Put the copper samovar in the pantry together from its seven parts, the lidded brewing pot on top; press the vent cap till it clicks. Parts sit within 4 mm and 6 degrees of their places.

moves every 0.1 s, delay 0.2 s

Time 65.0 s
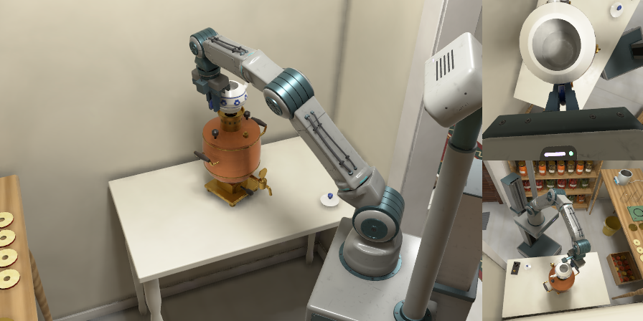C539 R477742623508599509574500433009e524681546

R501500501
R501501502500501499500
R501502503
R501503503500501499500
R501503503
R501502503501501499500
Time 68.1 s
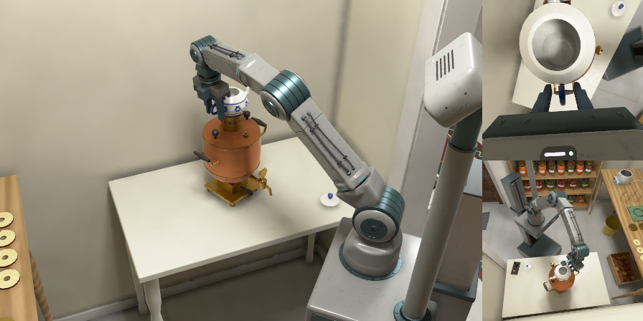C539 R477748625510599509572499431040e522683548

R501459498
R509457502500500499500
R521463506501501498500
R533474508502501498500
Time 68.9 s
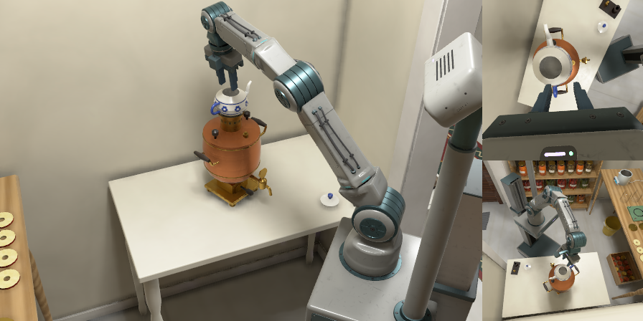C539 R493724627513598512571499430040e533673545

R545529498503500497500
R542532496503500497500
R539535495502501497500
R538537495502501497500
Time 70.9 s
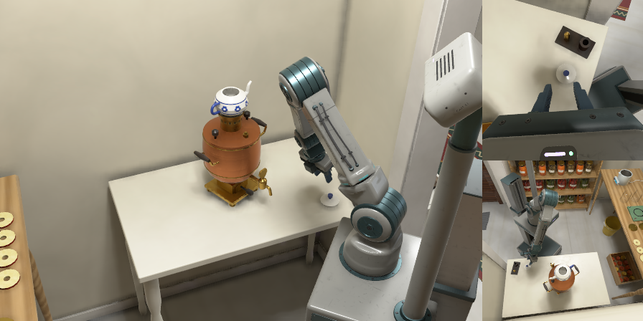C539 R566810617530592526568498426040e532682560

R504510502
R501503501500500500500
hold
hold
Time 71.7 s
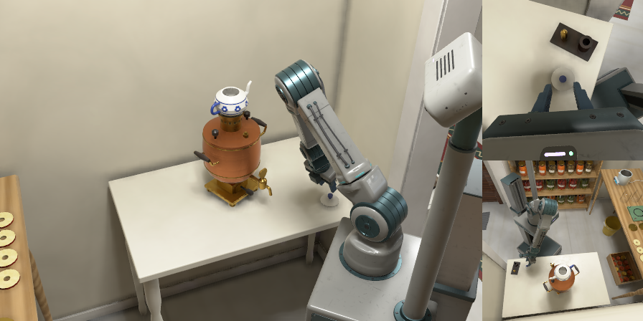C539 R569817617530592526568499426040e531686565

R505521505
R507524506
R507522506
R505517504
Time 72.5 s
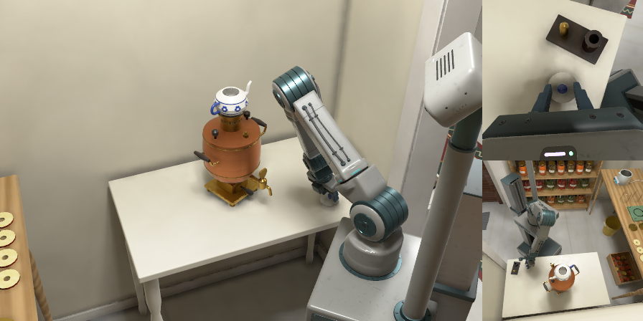C539 R573831621530592526568498426040e531697577

hold
R500500500500500500460
hold
hold
hold
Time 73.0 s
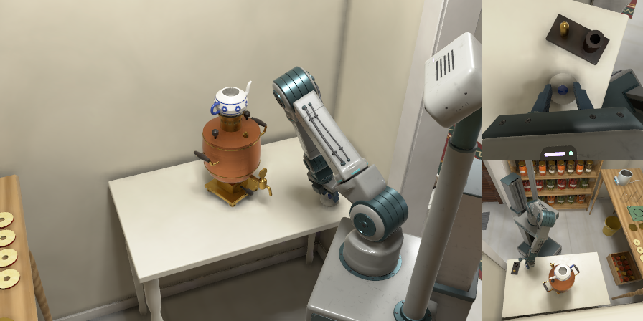C539 R573831621530592526568498426017e531697577

R500496500
R500490500
R498479501
R494467503500498500500
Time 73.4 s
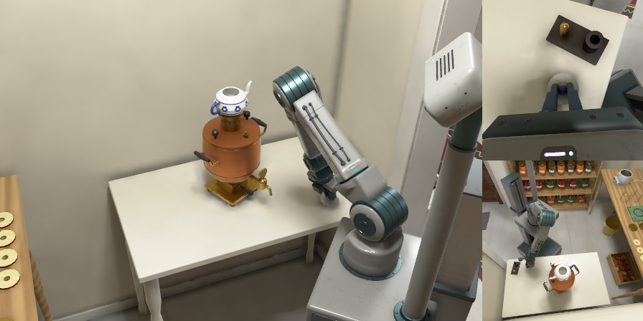C539 R573829621530592526568499426016e531696576

R490457507500495500500
R486453510500492500500
R483451512500490500500
R481451513500489500500
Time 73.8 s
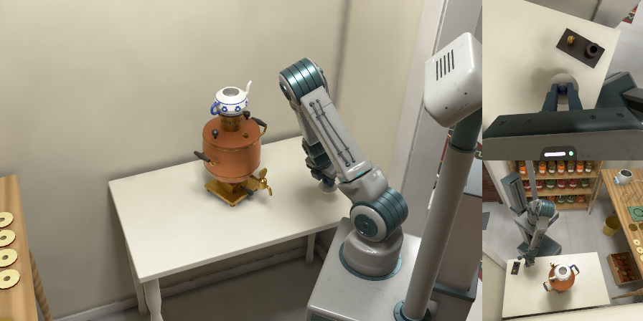C539 R569812624528592528573499431016e536682565

R480452513500489500500
R478453513500488500500
R477453513500488500500e522480477
R476453513500488500500e523482480
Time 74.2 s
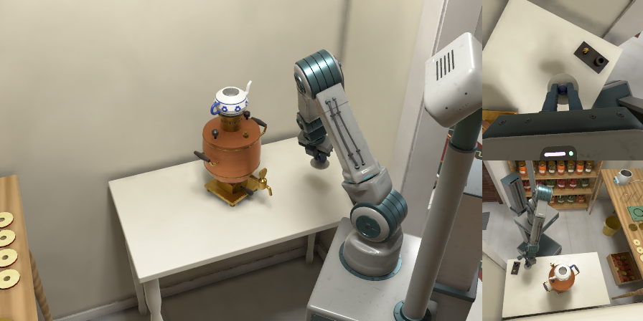C539 R559788630522592533585499447016e544671552

R474454513500487500500e522485483
R474454512500487500500e519488485
R473455511501487500500e517491487
R471455511501486500500
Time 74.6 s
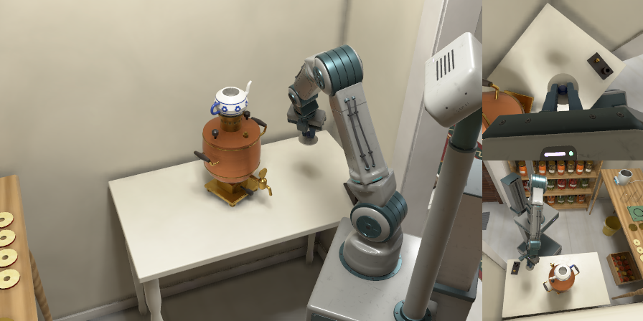C539 R549770635516592536593499462016e553664544

R470456510500486500500
R469457509500486500500
R468457509500485500500
R466458508500485500500
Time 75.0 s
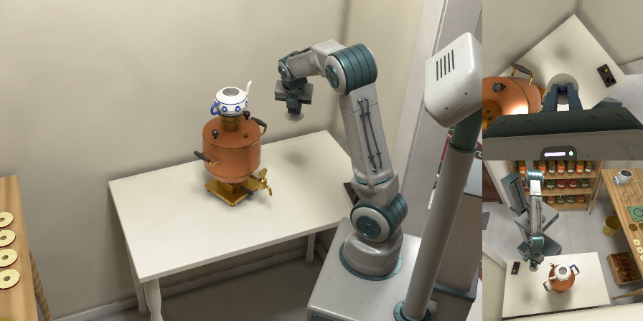C539 R536751639508592539598499483016e559661540

R464460506500484500500
R461462504500484500500
R459464502500484500500
R457467500500483500500
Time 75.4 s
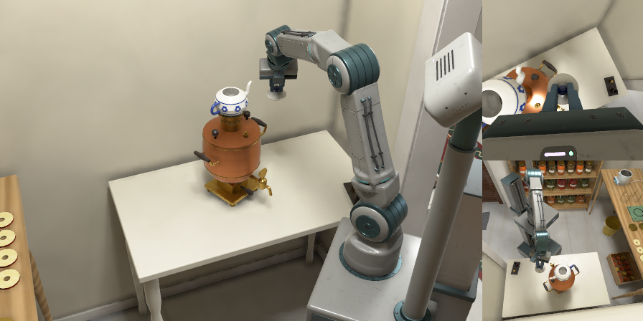C539 R520733642498592540600499506016e558661541

R454473496500483501500
R452481491500483501500
R455493488500486500500
R464506487500491500500
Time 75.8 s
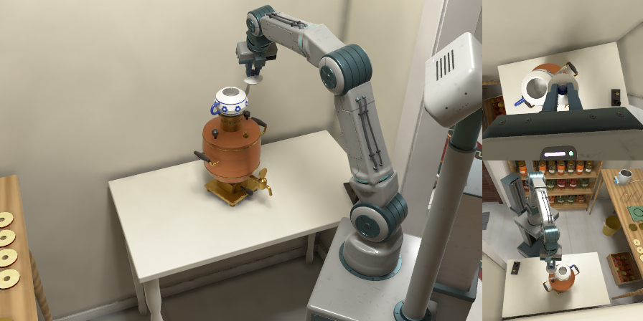C539 R500721641488592537595499532016e554664544

R476513490500495501500
R489513494500497501500
R497509498
hold
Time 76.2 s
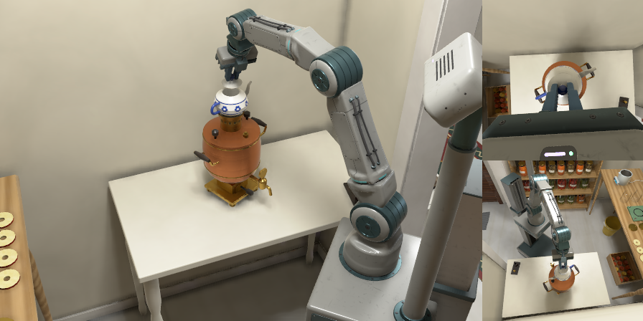C539 R489725636484592536591500541016e550665544

R500501500
hold
hold
R500501501
R500502502
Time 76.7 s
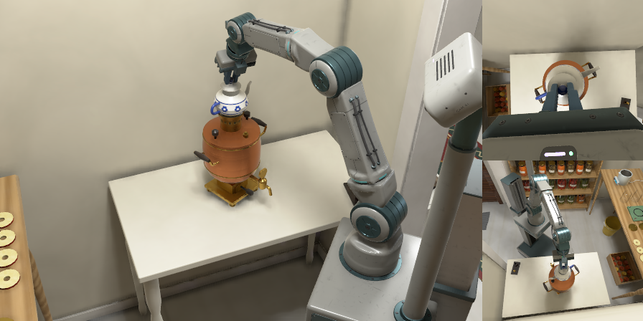C539 R489726636484592536591500541016e550665544

R500503502
R500504502501500500500
R501504502
R501504502
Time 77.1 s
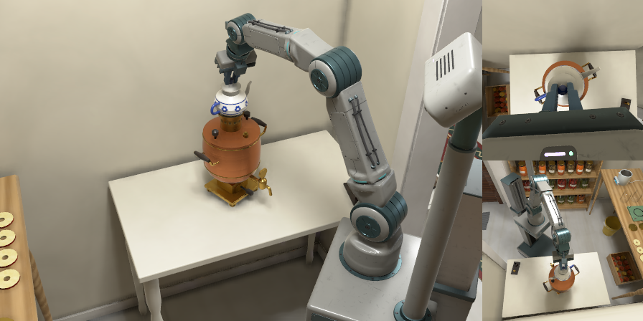C539 R489727637484592536591500541016e550665544

R500504502
R500505501
R500505500
R500505500
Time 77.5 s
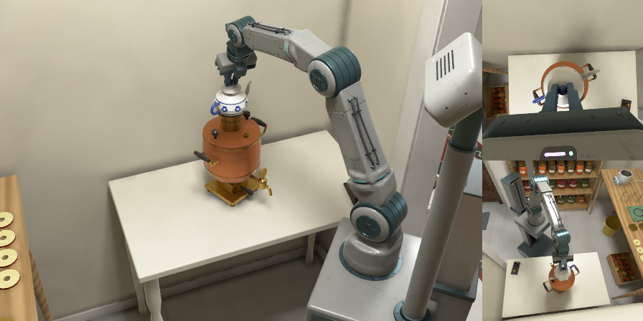C539 R489730638484592537591499541016e549666545

R500506500
R500506500
R500505500
R500505500
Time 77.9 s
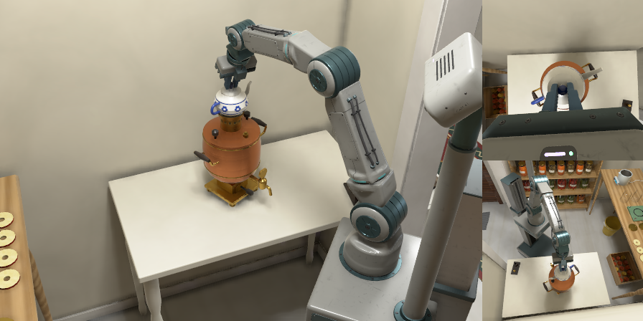C539 R489732638484592537591499541016e549666545

R500500500
hold
hold
hold
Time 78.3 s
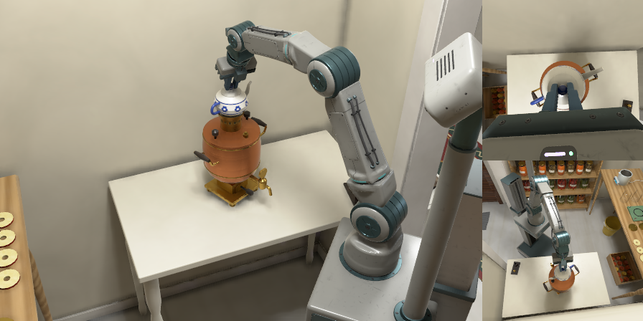C539 R489732638484592537591499541016e549666545

hold
hold
R500500500500500500524
hold
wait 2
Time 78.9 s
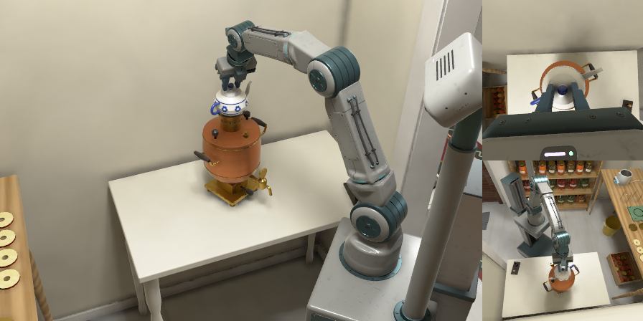C539 R489732638484592537591499541040e549666545

hold
R501496498
R502490496
R506481494500501499500
R511474493
R522477497500503500500
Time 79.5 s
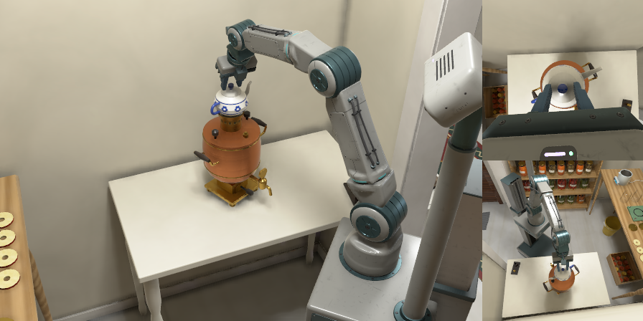C539 R490729637484592537591499541040e550665544

R534485504500505500500
R543498509500507499500
R547510512500509499500
R549520511500511500500
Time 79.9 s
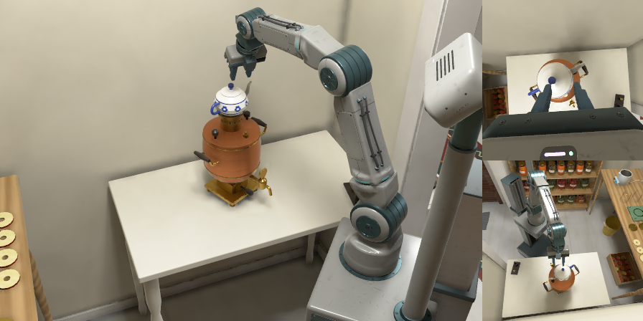C539 R501721637487592538593499536040e557662540

R548525509500511500500
R546529507500510499500
R544531505501510499500
R542533504501510499500
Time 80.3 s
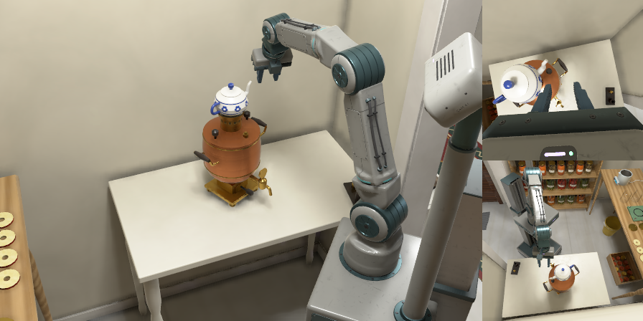C539 R522730641493592539598498521040e563660539

R541534502501510499500
R540537500501510500500
R539538498501510500500
R538538497501509499500
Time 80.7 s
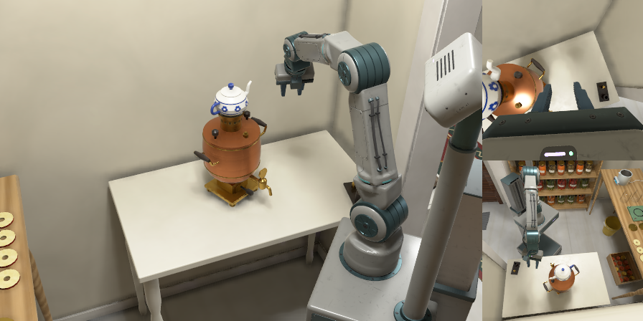C539 R540745642500591541600497506040e565660539

R537539496501509499500
R536540495502509500500
R536540494502509500500
R534540494502509500500
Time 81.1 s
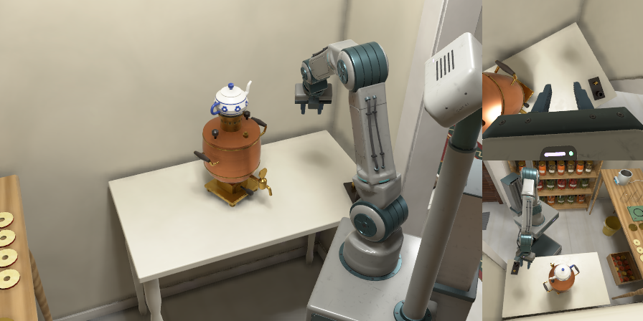C539 R557762641507590542600497492040e564661543

R533542493502508500500
R532542492502508500500
R532542492502508500500
R530543492502508500500
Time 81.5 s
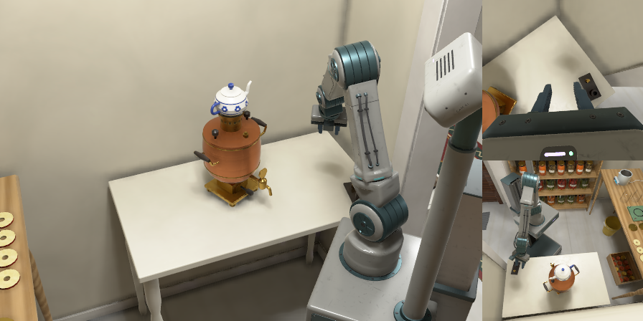C539 R572781638512589544598497479040e560665552

R529544492502508499500
R528545492502508499500
R526545493502507500500
R523541497502506500500
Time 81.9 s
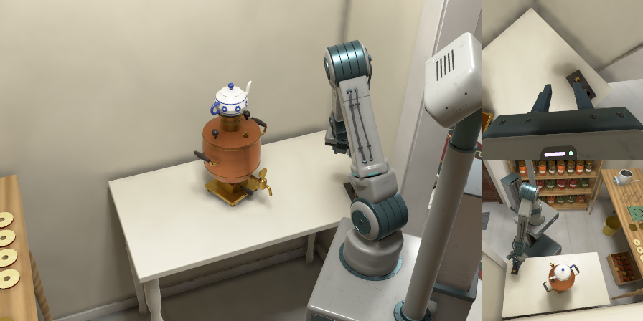C539 R585800634518588545594497467040e558674568

R518535500501504500500
R510526502
R506516503
R502508503
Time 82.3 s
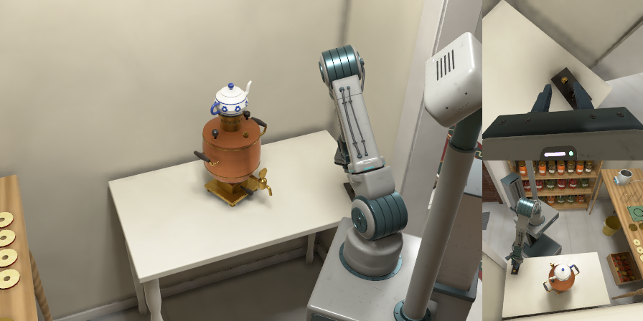C539 R594817633522587545591498459040e560685582

hold
hold
R500504500
R500510500
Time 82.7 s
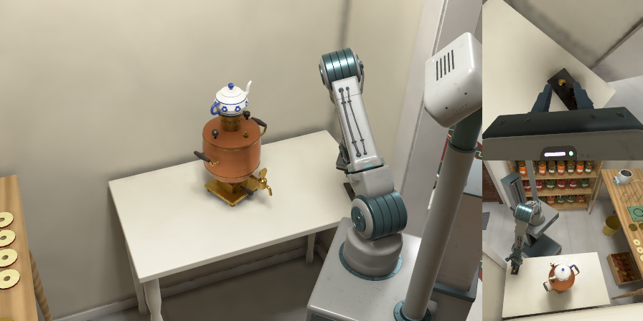C539 R595820634521587545591498460040e560687584

R500517503499500501500
R500522505
R502521507
R503518508500499500500
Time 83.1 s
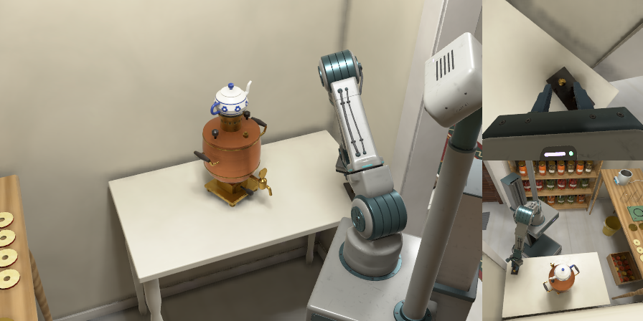C539 R595825635521587544592499460040e560692589

R503512507
R502507504
hold
R500501500
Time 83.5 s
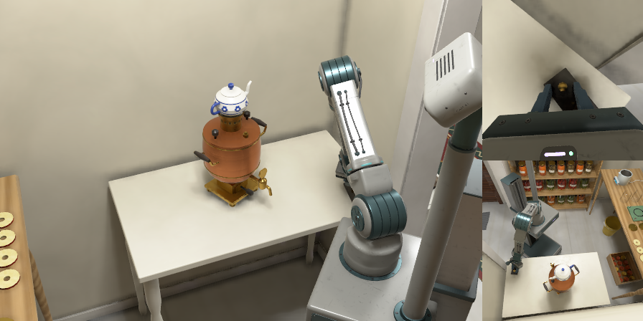C539 R596832638520587544592499460040e561698594

hold
hold
R500500499500500500460
hold
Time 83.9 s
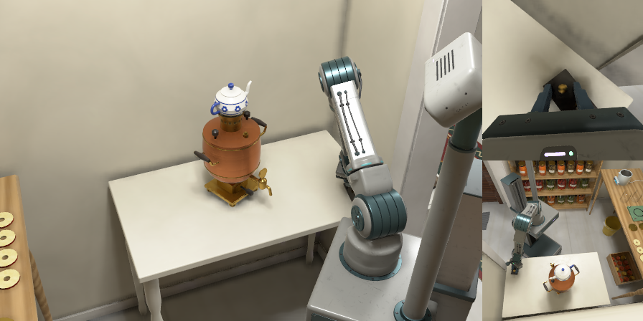C539 R596833638520587545592499460040e562698594

hold
hold
R500498500
R500493500
R499485500
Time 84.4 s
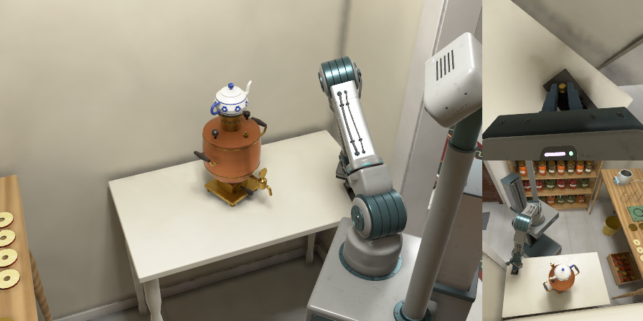C539 R596833638520587545592499460016e562698594

R496472501500499500500
R492461502500497500500
R484455501500494500500
R476453501500491500500
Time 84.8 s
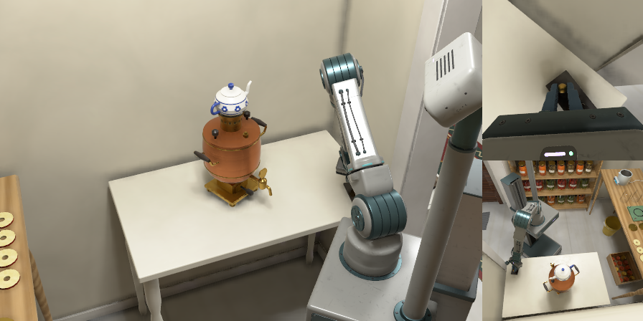C539 R595824638520587545592499462016e562688586

R470454500500489500500
R467456499499488501500
R464458499500487501500
R462460498500487500500
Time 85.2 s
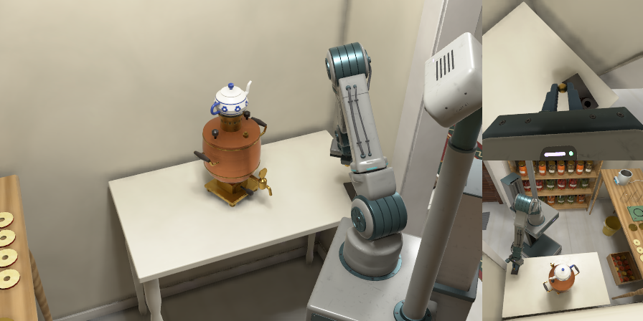C539 R584804638513587547597499475016e563673569

R459462496500487500500
R458464496500487500500
R457466496500486500500
R455467495500486501500
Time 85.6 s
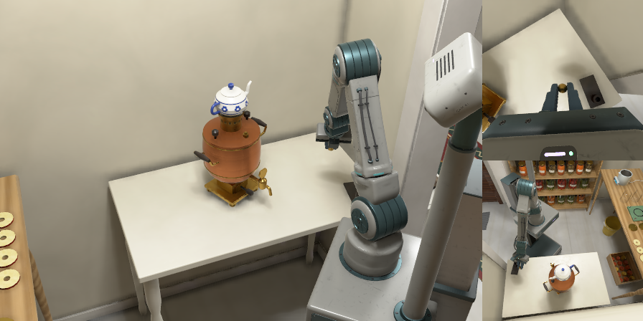C539 R567786637503587549600499495016e565664553

R454468494500486501500
R453470493500485500500
R452472493500485500500
R451474492499485501500
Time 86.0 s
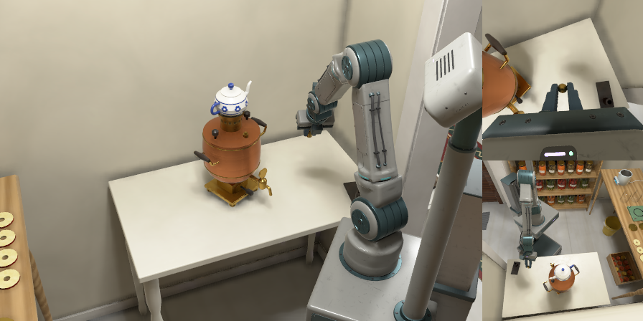C539 R547772635492587548599500516016e568660543

R450476491499484501500
R449479491500484501500
R447483490500484501500
R448487490500484501500
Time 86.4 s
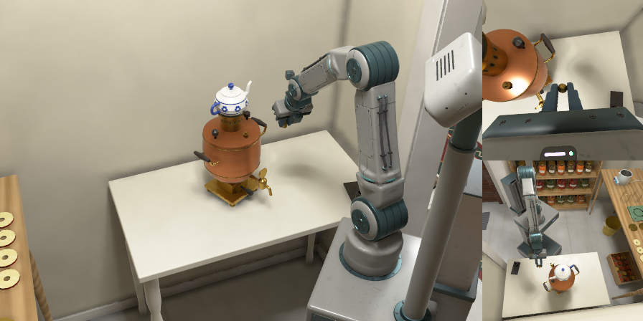C539 R526761631481588544592500539016e569659540

R455495492500487500500
R464503493500492500500
R477508495501496501500
R491510498500498501500
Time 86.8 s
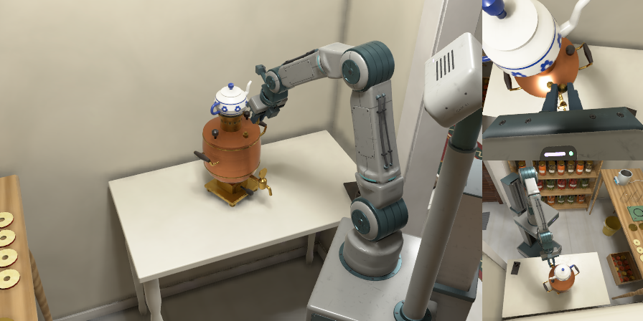C539 R505757627472588539582501557016e564661543

R498506499
R500502500500500500500
hold
hold
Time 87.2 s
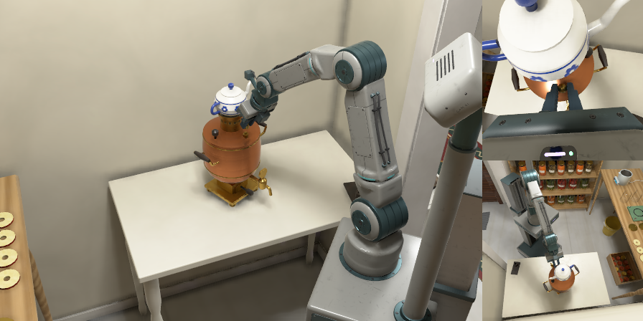C539 R500760627470587539580501559016e563661545

hold
R500502500
R500504500
R500504500501500499500
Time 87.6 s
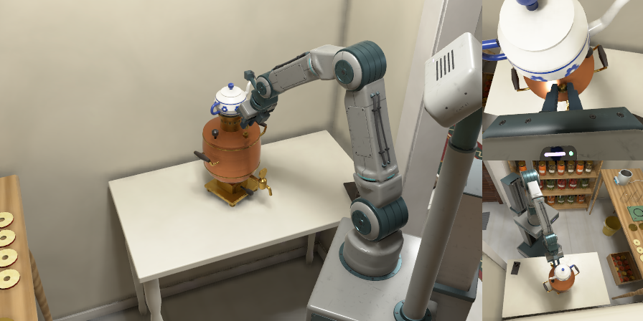C539 R500760626470587539581501559016e563661545

R500504500
R499504500
R499504500
R500505500
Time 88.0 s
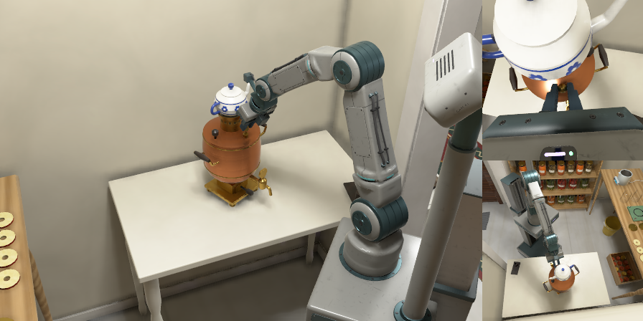C539 R500762626471587540581500559016e562662545

R500505500
R500505500
R500505500
R500504500
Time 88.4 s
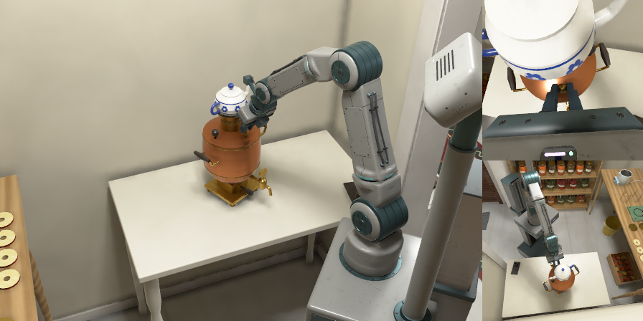C539 R500764626471587540581500559016e561662546

R500506501
R500505500
R500507500
hold
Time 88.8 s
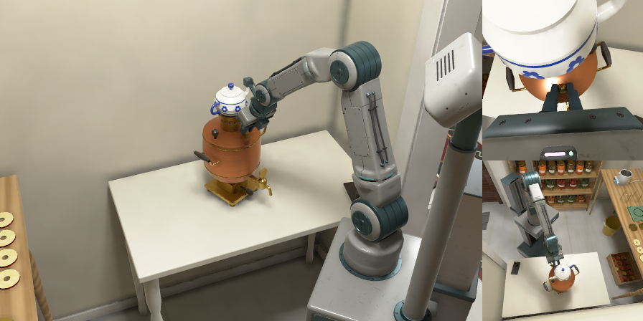C539 R500766626471587540581500559016e561663547

R499500501500500500500
hold
hold
hold
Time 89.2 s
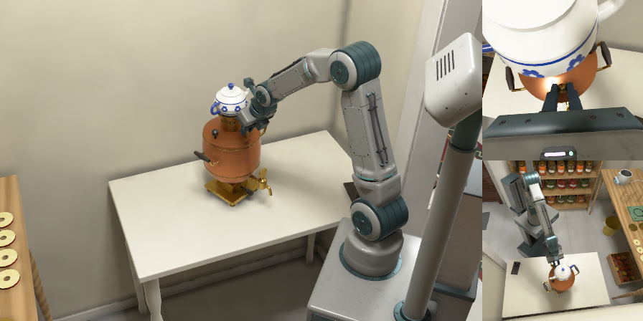C539 R500766626471587540581499559016e561663546

hold
hold
R500500501500500500500
R500499501
hold
R500498501
R500500500
R500500500500500500500
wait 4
R500500500500500500524
hold
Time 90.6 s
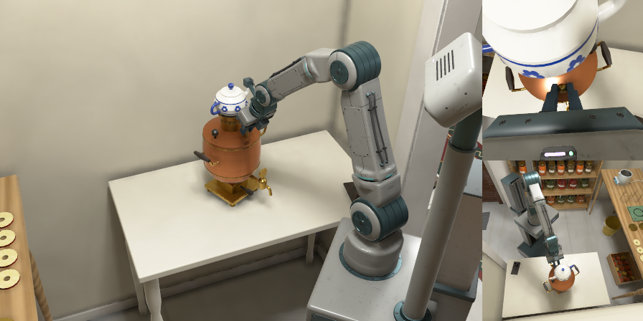C539 R500766626471587540580499559016e560663546

hold
hold
hold
R502496499
R503491496
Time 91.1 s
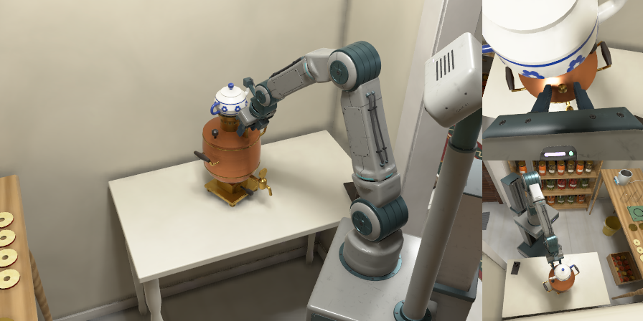C539 R500766626471587540580499559040e560663546

R506483491
R510475486
R515470481
R518468477
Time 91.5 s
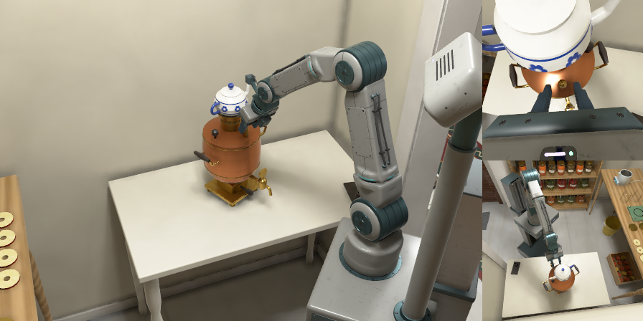C539 R503759623471587540581499559040e565660540

R518470476
R517473477
R514478481
R511483485
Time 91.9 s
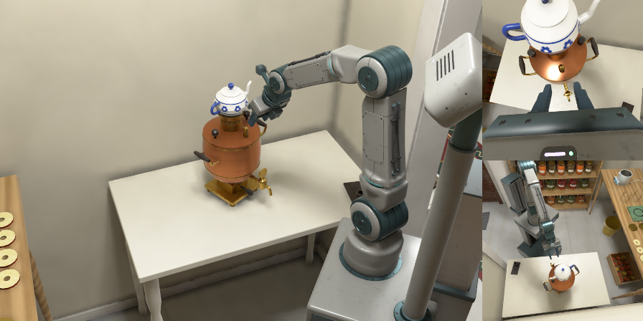C539 R511746613471587540580499559040e575656526

R507488490
R505492494
hold
hold
